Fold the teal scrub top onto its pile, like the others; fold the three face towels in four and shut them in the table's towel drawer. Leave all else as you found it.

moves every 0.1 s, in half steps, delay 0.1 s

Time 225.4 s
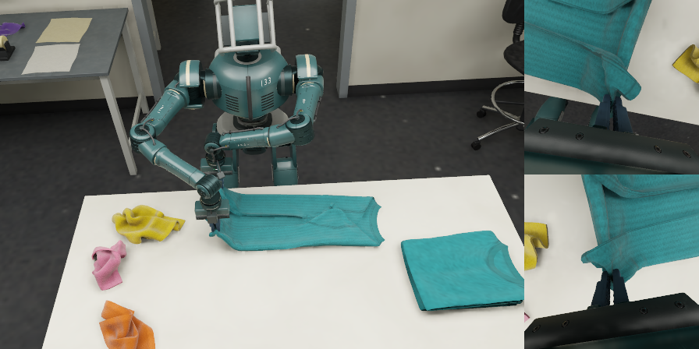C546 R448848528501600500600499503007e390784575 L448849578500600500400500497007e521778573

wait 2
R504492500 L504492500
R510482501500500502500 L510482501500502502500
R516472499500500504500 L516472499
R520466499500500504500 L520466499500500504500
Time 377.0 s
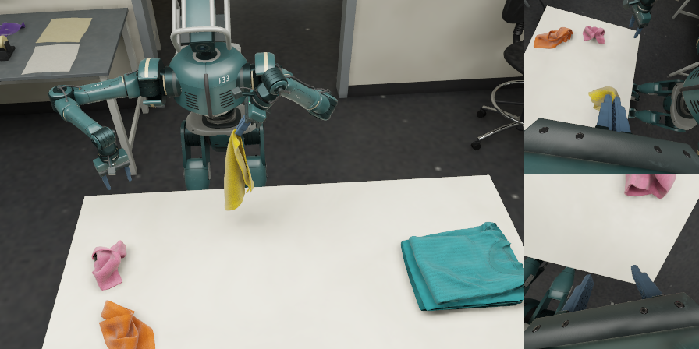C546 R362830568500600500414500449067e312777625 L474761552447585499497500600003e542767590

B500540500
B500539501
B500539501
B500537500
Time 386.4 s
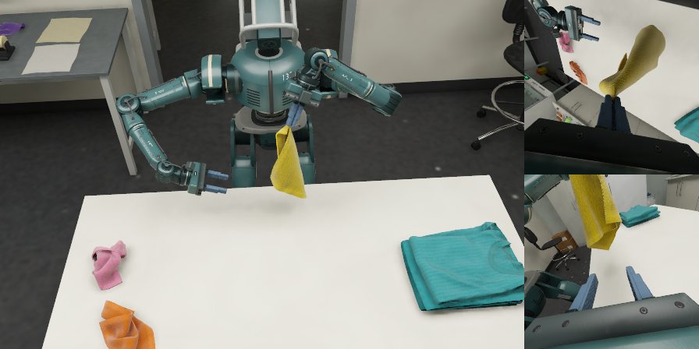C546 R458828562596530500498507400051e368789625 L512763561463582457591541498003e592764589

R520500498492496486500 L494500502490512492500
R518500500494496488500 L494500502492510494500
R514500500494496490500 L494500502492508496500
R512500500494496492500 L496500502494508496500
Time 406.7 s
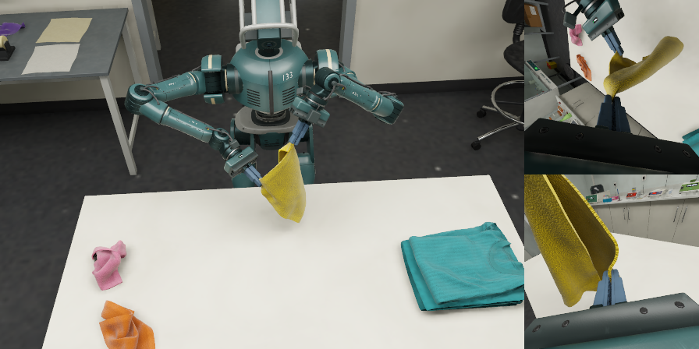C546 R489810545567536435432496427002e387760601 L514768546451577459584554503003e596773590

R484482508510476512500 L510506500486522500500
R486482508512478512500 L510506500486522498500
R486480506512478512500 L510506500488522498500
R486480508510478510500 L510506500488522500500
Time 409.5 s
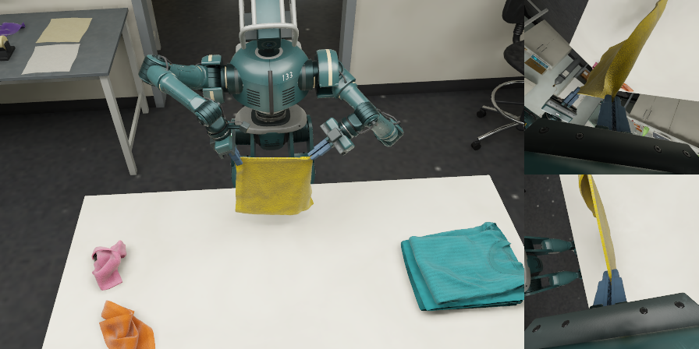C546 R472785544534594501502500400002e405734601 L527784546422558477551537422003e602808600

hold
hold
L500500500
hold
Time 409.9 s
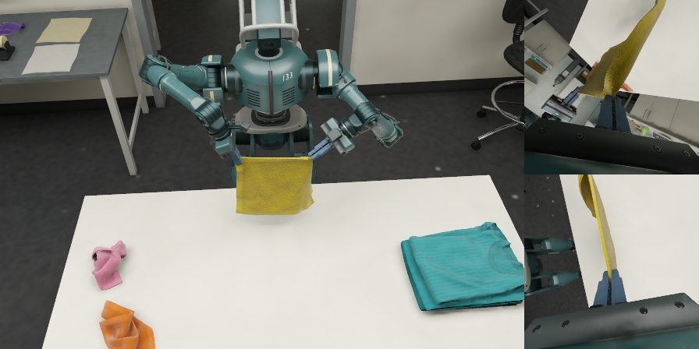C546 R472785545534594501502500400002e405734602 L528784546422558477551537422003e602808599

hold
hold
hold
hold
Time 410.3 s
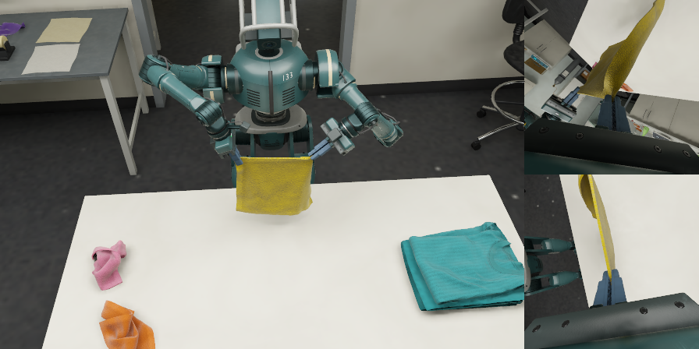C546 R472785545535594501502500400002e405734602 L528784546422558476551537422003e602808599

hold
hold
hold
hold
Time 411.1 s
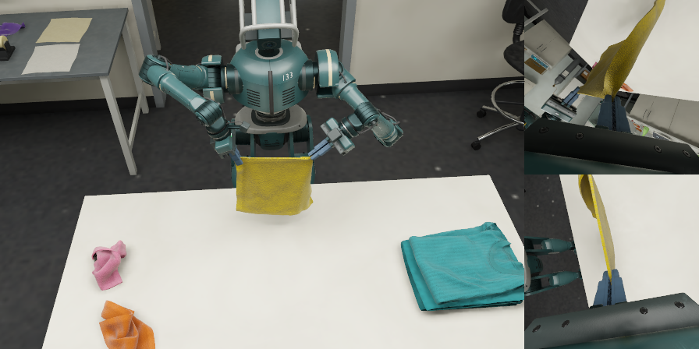C546 R472785545535594501502500400002e405734602 L528784546422558476551537422003e602807599

hold
hold
hold
hold
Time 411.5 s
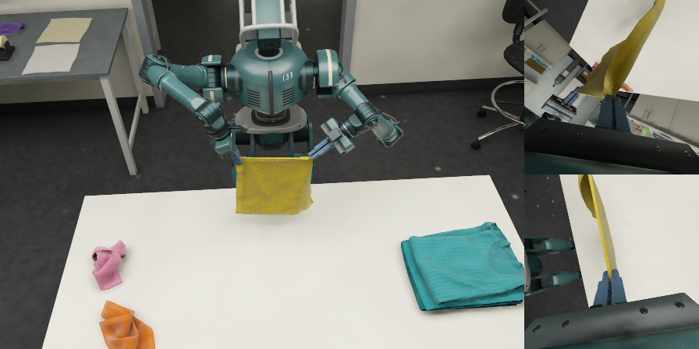C546 R472785545535594501502500400002e405734602 L528784546422558476551537422003e602808599

hold
hold
hold
hold
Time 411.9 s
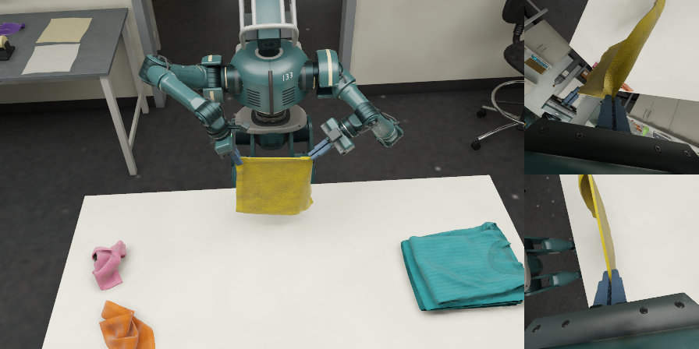C546 R472785545535594501502500400002e405734602 L528784546422558476551537422003e602808599

hold
hold
E500509
E500531
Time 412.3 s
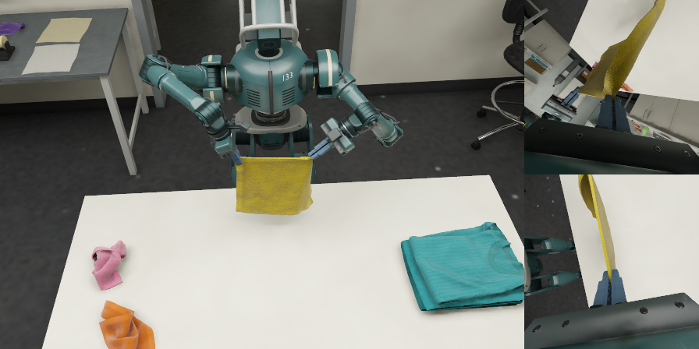C546 R472785545535594501502500400002e405734602 L528784546422558476551537422003e602808599

E500554
E500562
E500547
hold
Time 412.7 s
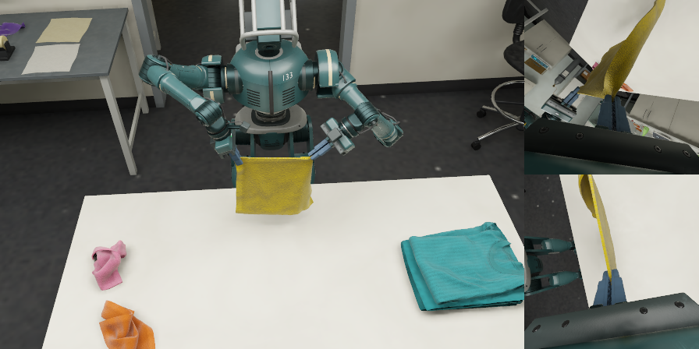C546 R472785545535594501502500400002e405734602 L528784546422558476551537422003e602808599

hold
hold
hold
hold
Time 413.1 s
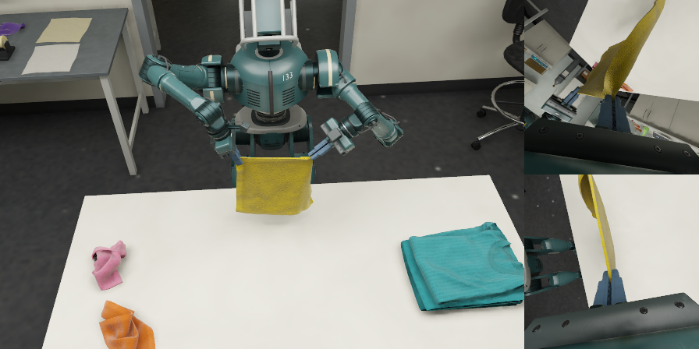C546 R472785545535594501502500400002e405734602 L528784546422558476551537422003e602808599

hold
R502504496 L504504496502500500500
R506510492 L506510494502498498500
R508514490 L508514490504496498500
R510516488 L510514488504496498500
R512518486 L512516486504496498500
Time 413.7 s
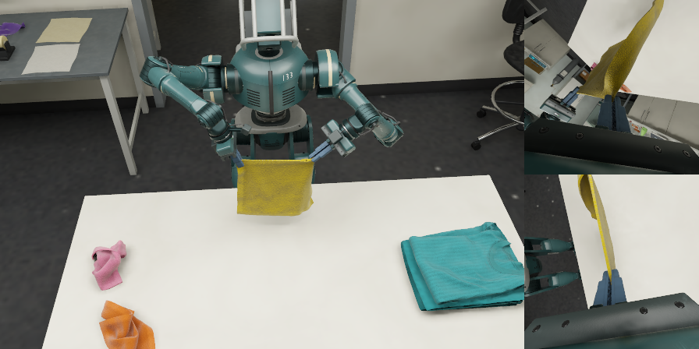C546 R473787543535594501502500400002e406735600 L529786545423559476552538424003e602808600

R512522482 L514520484504494496500
R514524480 L516524480506492496500
R516526480 L519526478508492496500
R519530478 L521530476508490496500
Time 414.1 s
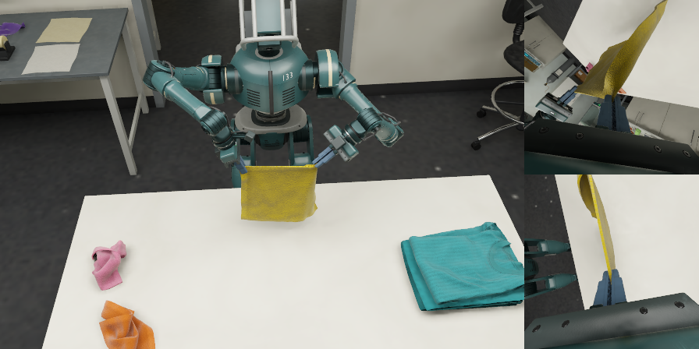C546 R476791540535594501502500400002e409737597 L531789542425561475556540427003e603808600

R521532476 L521530476508490494500
R521532474 L521532474508490494500
R521532476 L521530478508490496500
R514530494 L516528496506492496500
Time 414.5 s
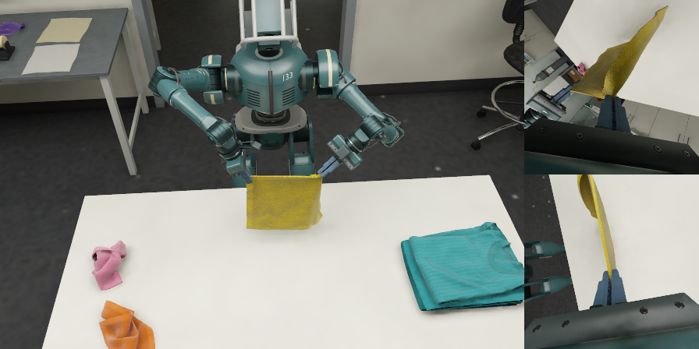C546 R480797535535594501502500400002e413741592 L535796536428565474562542434003e603809601

R508526516 L510526516504494496500
R501524532e488488512 L501524530
R499524538500498502500e484486516 L499524538502500498500
R499524540 L501524540502500498500
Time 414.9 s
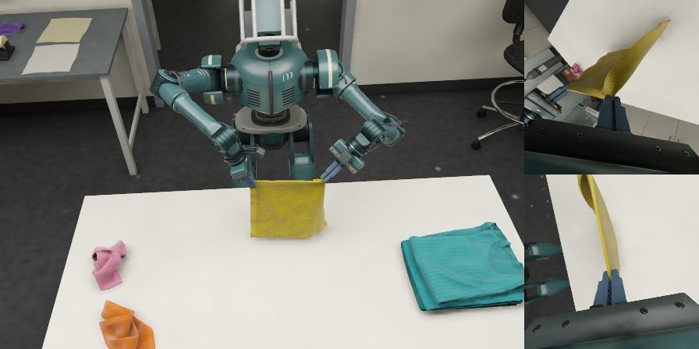C546 R483803537535594501502500400002e414741591 L537802538431567473566543438003e605811604

R499526540 L499526538
R497528538500500500500 L499528536500500498500
R497530536e478508507 L499530536
R499530536e476516503 L499530536502500498500
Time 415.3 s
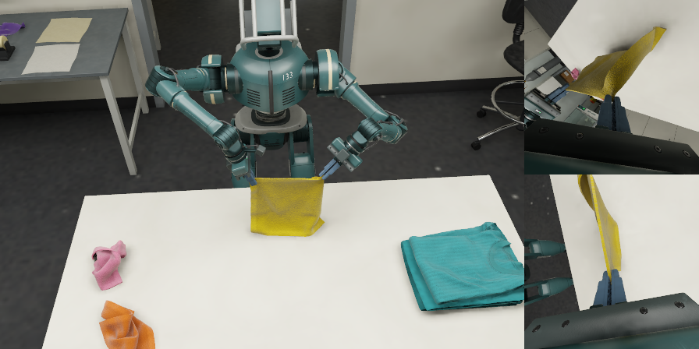C546 R482809545534594501503500400002e410740594 L537807547432568474566542438003e609814611

R499530536 L499530536
R499528536 L499530534500500498500
R499530536 L501530534500500498500
R501532536 L501532534
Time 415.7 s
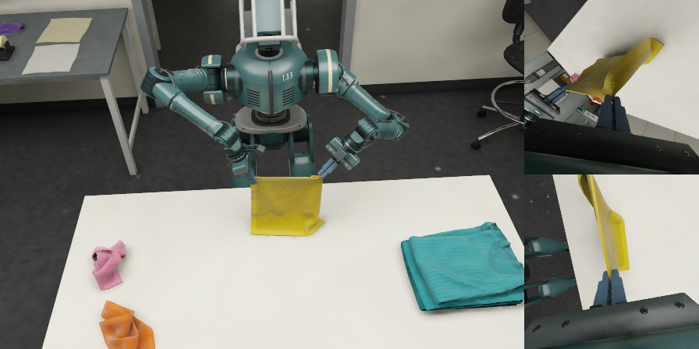C546 R482815552534594500503500400002e406742595 L537814554432569474566542438003e613817618

R499532534e486512500 L499534534500498498500
R499532532e482520498 L499534532e511512536
R499534532 L499534532500498498500
R499532530 L499532528
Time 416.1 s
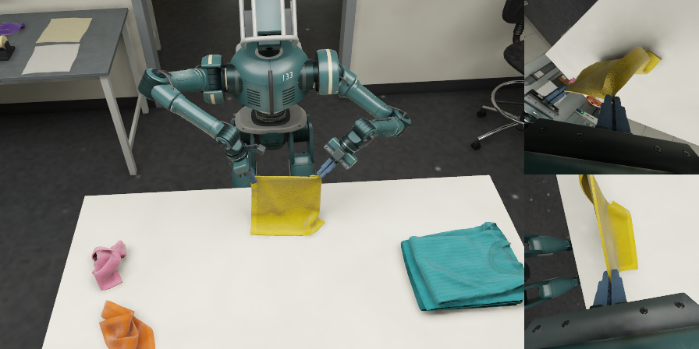C546 R482822559534594500502500400002e403744595 L537820561433570473567541438003e616819626

R499528528e490514498 L501528528502498498500
R499526526e486522496 L501526524
R499524524e490518496 L499524522500498498500
R500520520 L500520518
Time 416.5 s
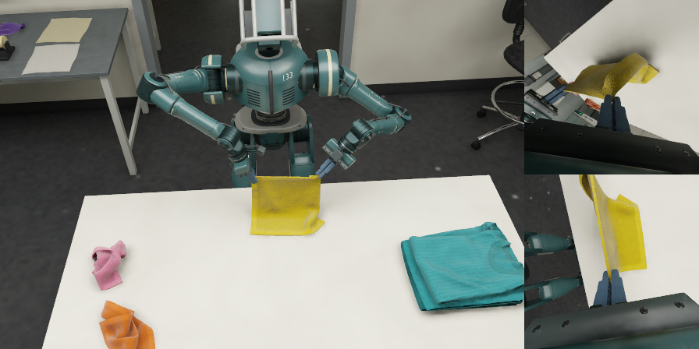C546 R482829565534594501503500400002e401747595 L537827567434570473568541439003e618820633

R500516518 L500516518
R500514514 L500514514
R500512512e494512498 L502512512
L502508506
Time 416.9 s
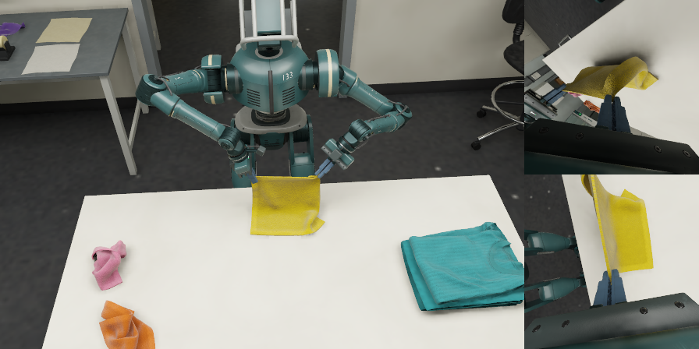C546 R482832569534594500503500400002e400748594 L537830571434570473569540439003e620820637

hold
R500500500 L500500500500498498500
hold
hold
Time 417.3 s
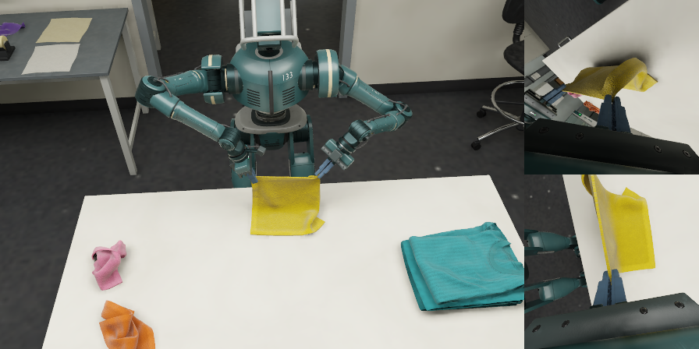C546 R482833570534594501503500400002e400750594 L537831571435571472569540439003e620820638

hold
R500494502 L500494500
R500488504 L500488502
R498480504 L500480506
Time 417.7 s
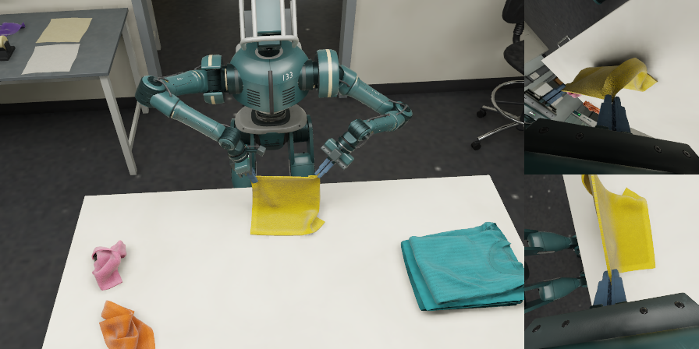C546 R482833570534594501503500400002e400750594 L537831572435571472569540440003e620819638

R498476506 L500476506
R500470508 L500470508
R500466508 L500466508
R500462508 L500464508
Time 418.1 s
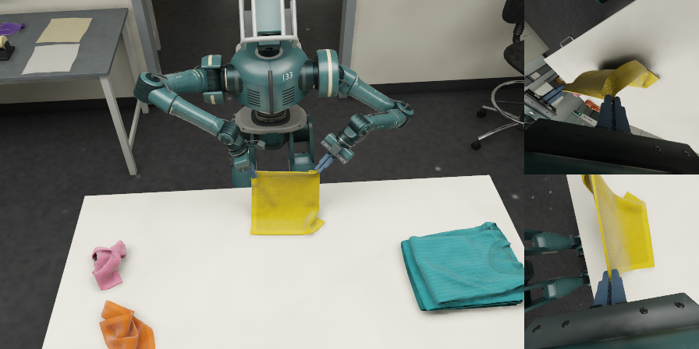C546 R482827572534594501503500400002e398748596 L537825573435571472569539440003e621818637

R500462510 L500462510
R500460510502500498500 L500460510
R500460510 L500458510
R500462510e496480518 L500460510
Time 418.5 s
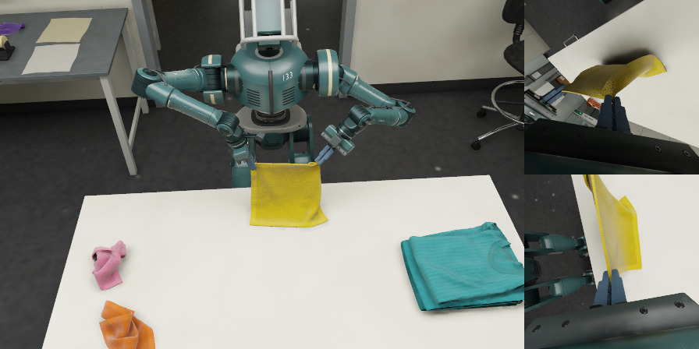C546 R482819573534594501502500400002e396745599 L537817575435571472569539440003e621815634

R500462512e498480518 L500462512
R500464518 L500466520
R499468524 L499468526
R499470528 L499470528
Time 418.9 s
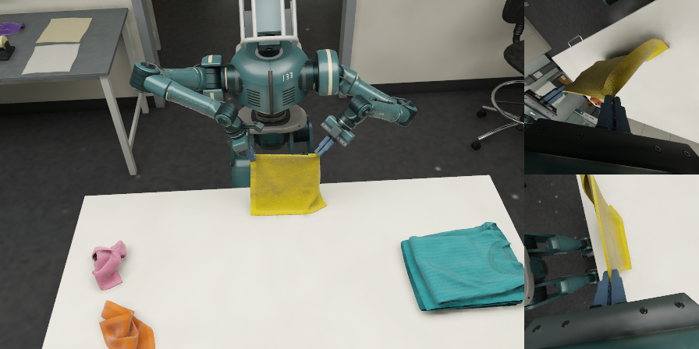C546 R481811577534594501502500400002e395742603 L536809578435571472569539440003e622812632

R499470530 L499470528500500502500
R499470528 L499470528
R499472528 L499472528
R499472528 L499472528
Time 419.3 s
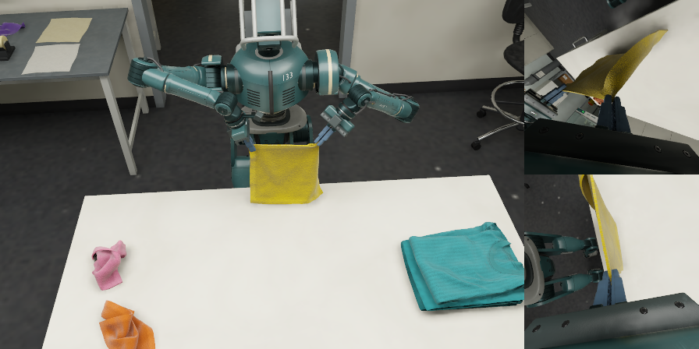C546 R481805583534594501502500400002e393740607 L536803584435570472569540440003e624808633

R499474526 L499474526
R499476522 L501478522
R500480518 L502480518
R502484514 L500484514
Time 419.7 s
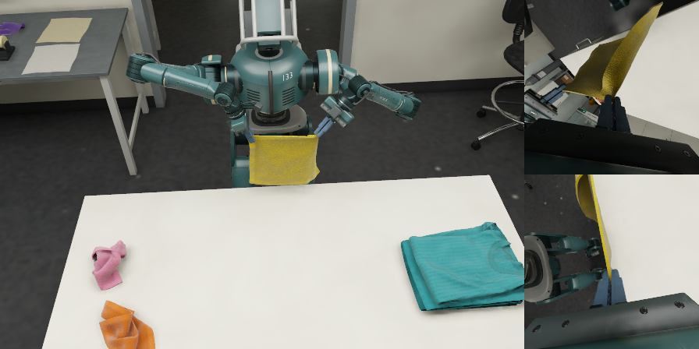C546 R481800588534594501502500400002e391738610 L536798589435570472569540440003e625805633

R502488512 L500486510
hold
hold
R498500500 L500500500
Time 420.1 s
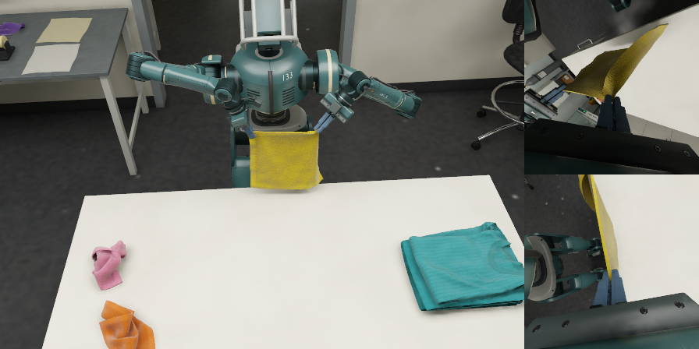C546 R481798590534594501502500400002e391737612 L536796591435571472569540440003e625804632

hold
hold
hold
hold
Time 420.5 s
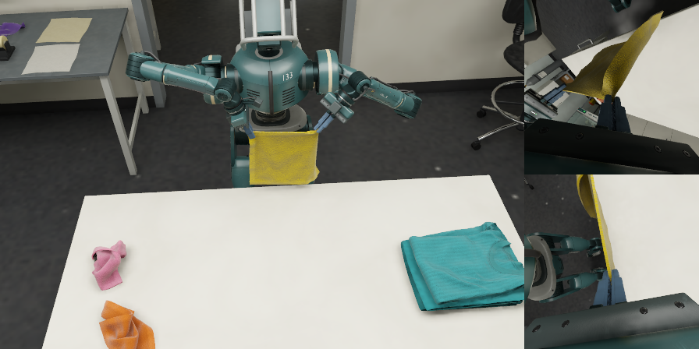C546 R481798590534594501502500400002e391737612 L536796591435570472569540440003e625804632

hold
hold
hold
hold
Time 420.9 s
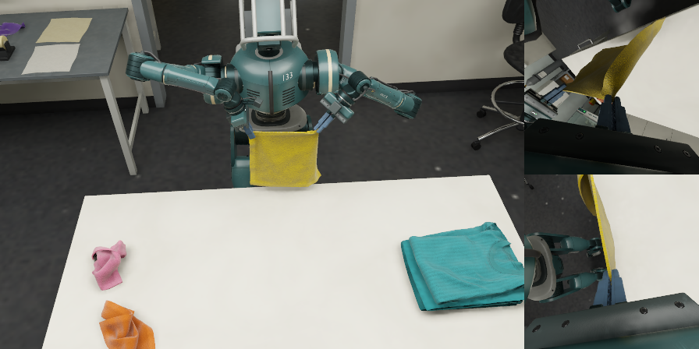C546 R481798590534594501502500400002e391737612 L536796591435570472569540440003e625804632

hold
hold
hold
hold
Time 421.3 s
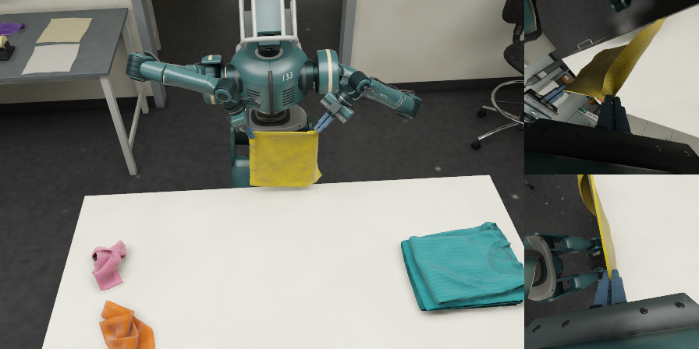C546 R481798590534594501502500400002e391737612 L536796591435570472569540440003e625804632

hold
hold
hold
hold
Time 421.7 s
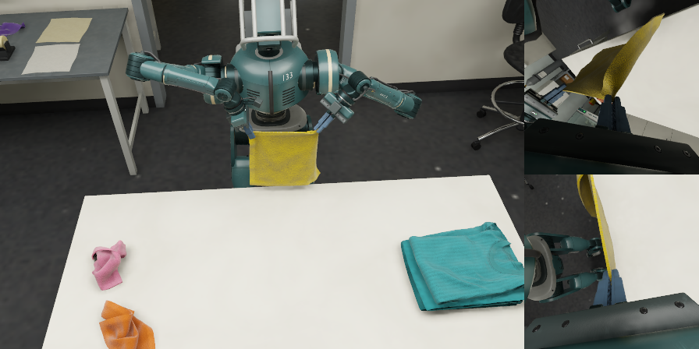C546 R481798590534594501502500400002e391737612 L536796591435570472569540440003e625804632

hold
hold
hold
hold
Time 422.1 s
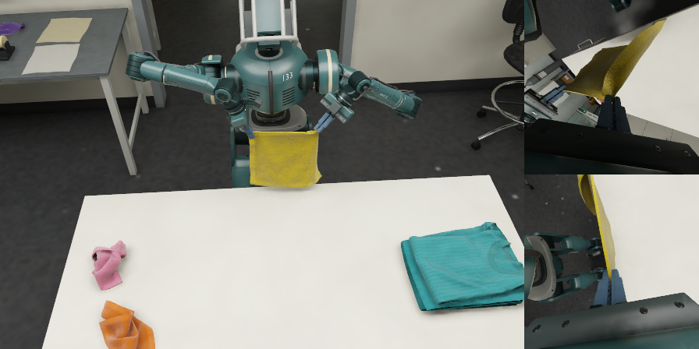C546 R481798590534594501502500400002e391737612 L536796591435570472569540440003e625804632

hold
hold
hold
hold
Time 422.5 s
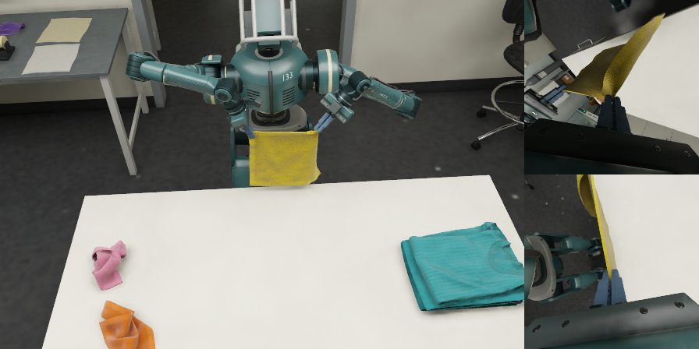C546 R481798590534594501502500400002e391737612 L536796591435570472569540440003e625804632

hold
hold
hold
hold
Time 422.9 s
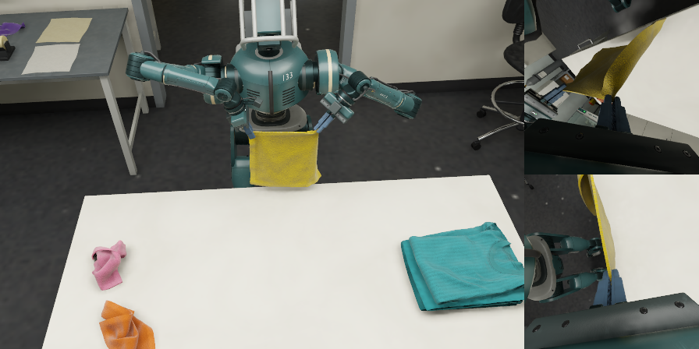C546 R481798590534594501502500400002e391737612 L536796591435570472569540440003e625804632

hold
hold
hold
hold
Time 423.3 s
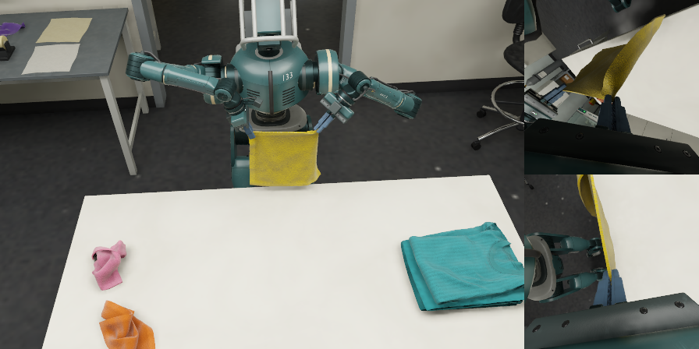C546 R481798590534594501502500400002e391737612 L536796591435570472569540440003e625804632

hold
hold
hold
hold
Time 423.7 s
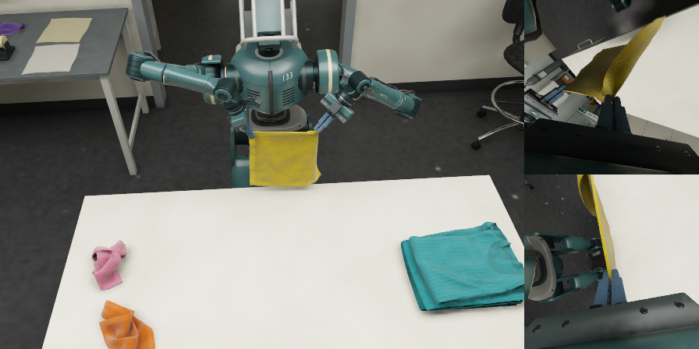C546 R481798590534594501502500400002e391737612 L536796591435570472569540440003e625804632

hold
hold
R500504494 L500504496
R500506488 L500508490
R500510484 L500510484
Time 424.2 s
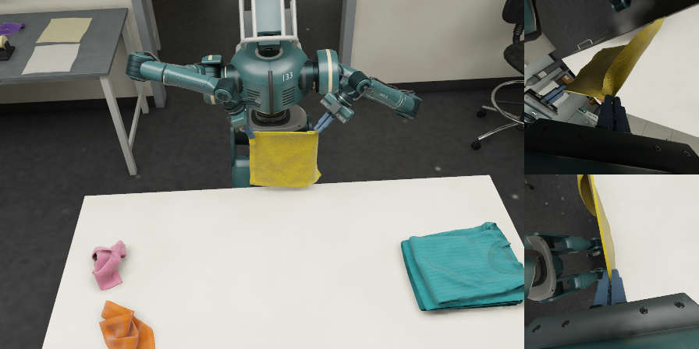C546 R481798589534594501502500400002e391737612 L536796591435570472569540440003e625804632

R500512482 L500512482
R501514478e508498490 L500514480
R501514476e508498490 L501516476
R503516474e508504486 L501518472500498498500
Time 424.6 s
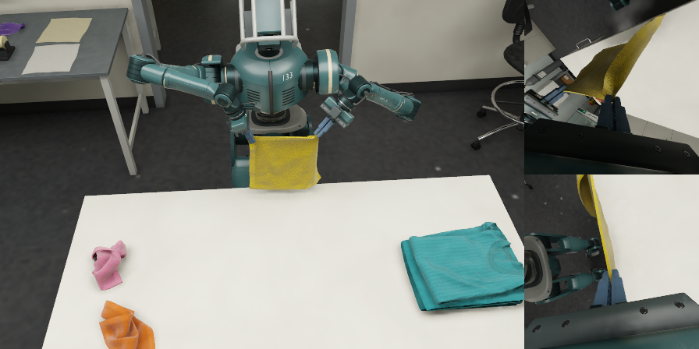C546 R481800586534594501502500400002e392738609 L536798587435570472569540440003e625805631

R501518470 L501520470
R501522468 L501520468500498500500
R501524466498500500500 L501522468502496500500
R501526464 L501526464
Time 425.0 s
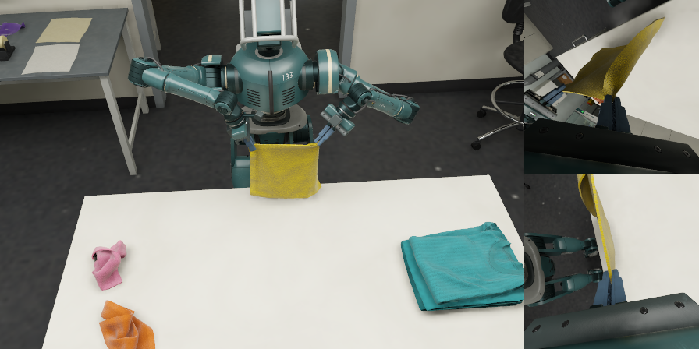C546 R482804579534594501502500400002e394739606 L536802581435571472570540440003e623808630

R499528462 L503528462500496500500
R499530462 L503530460500494500500
R501532462 L501532462502494500500
R501534462 L501534462502494500500
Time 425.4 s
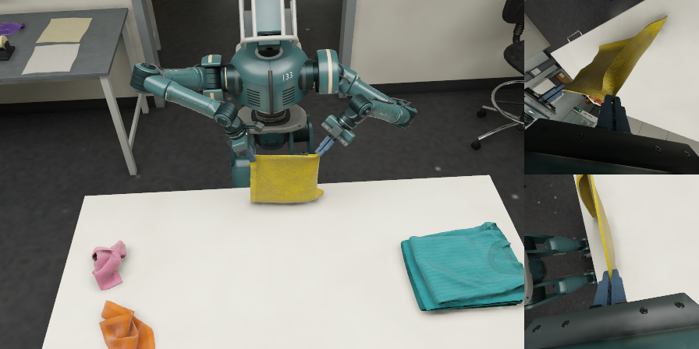C546 R482810572535594501502500400002e396743602 L537808573436571470571540442003e621811628

R501534462 L501534462
R501534464 L503534464500494500500
R499534464e516512480 L503534464500494500500
R499534464e516514480 L501534464500494500500
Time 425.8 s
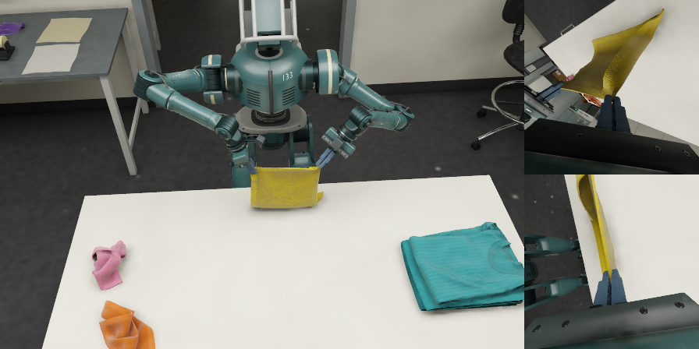C546 R482817564535594501502500400002e398747597 L537815565437571469573541445003e618815627

R501534462 L501534462502494500500
R501534464 L501536462502494500500
R499534464 L501534462500494500500
R499534464 L501534464500494500500
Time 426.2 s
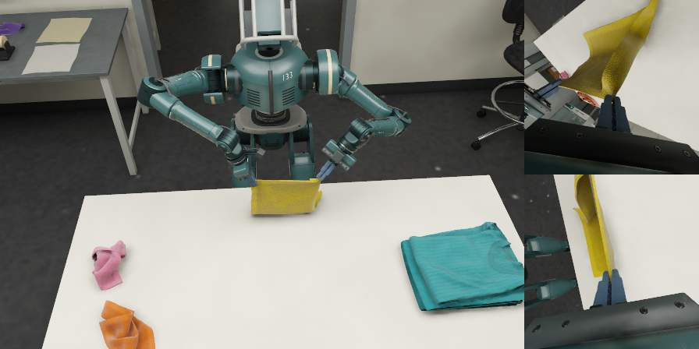C546 R482824556535594501502500400002e401751593 L537822558438571467575542448003e616818625

R501534462 L503534464502494500500
R501534462 L503534464502494500500
R501534464 L503534464500494500500
R501534464 L501534464500494500500
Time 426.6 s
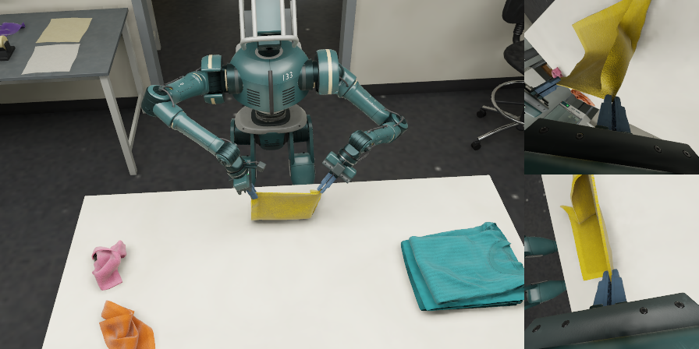C546 R482831548535594501502500400002e405756588 L537830550438571466576542451003e613821623

R499534464500500502500 L501536464502494502500
R499534464 L501536464502494502500
R501534464 L503536464502494500500
R501534464 L503534464500492500500
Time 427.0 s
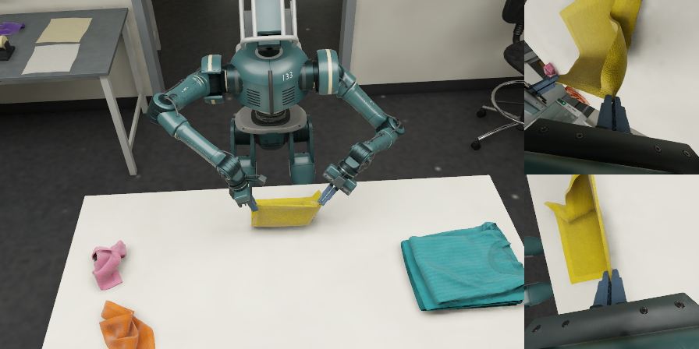C546 R482839540534594501502500400002e409762584 L537837542439571464577544454003e609825621

R499536464 L501534464500492500500
R499536464 L501536464502494500500
R499534464 L503534464502494500500
R501534464 L503534464502494500500
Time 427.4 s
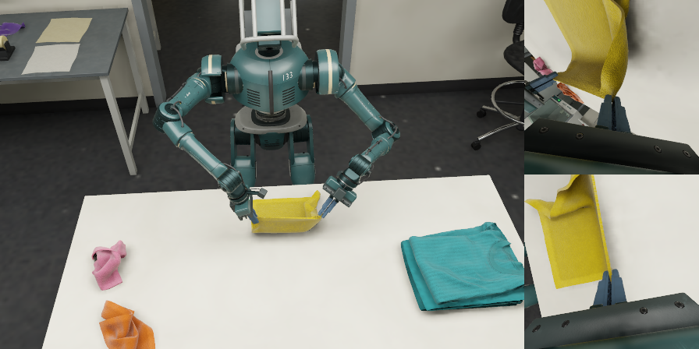C546 R483846533534594501502500400002e413769581 L537844535440571462579544458003e605827618

R501534466 L501534464502492500500
R501532468 L501532466
R499530468 L503530470500494500500
R501526472 L503528472500494502500
